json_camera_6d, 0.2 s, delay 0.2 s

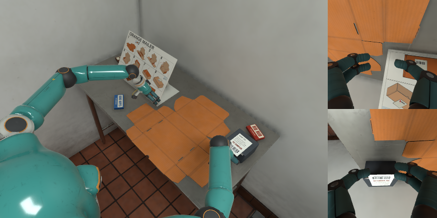R 286 209 1022, 35 33 88, -68 -55 48, 48, tips 0 -33 130, 12 32 131, -12 32 131. L -59 -50 1246, 41 56 72, -60 -43 67, 48, tips 0 33 130, 12 -32 131, -12 -32 130. Base. Camera 972, 2 -67 -74
{"right": {"position": [0.286, 0.209, 1.022], "rotation": [-0.642, 0.766, -0.030, -0.683, -0.554, 0.477], "gripper": 0.048, "thumb": [0.000, -0.033, 0.130], "index": [0.012, 0.032, 0.131], "middle": [-0.012, 0.032, 0.131]}, "left": {"position": [-0.059, -0.050, 1.246], "rotation": [-0.689, 0.709, -0.153, -0.597, -0.434, 0.675], "gripper": 0.048, "thumb": [0.000, 0.033, 0.130], "index": [0.012, -0.032, 0.131], "middle": [-0.012, -0.032, 0.130]}, "base": [0.000, 0.000, 0.000]}

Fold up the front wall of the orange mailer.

{"right": {"position": [0.296, 0.239, 1.070], "rotation": [-0.642, 0.766, -0.025, -0.679, -0.553, 0.483], "gripper": 0.048, "thumb": [0.000, -0.034, 0.129], "index": [0.012, 0.032, 0.131], "middle": [-0.012, 0.032, 0.131]}, "left": {"position": [-0.049, -0.018, 1.288], "rotation": [-0.689, 0.710, -0.146, -0.597, -0.440, 0.671], "gripper": 0.048, "thumb": [0.000, 0.033, 0.130], "index": [0.012, -0.032, 0.130], "middle": [-0.012, -0.033, 0.131]}, "base": [0.000, 0.000, 0.000]}
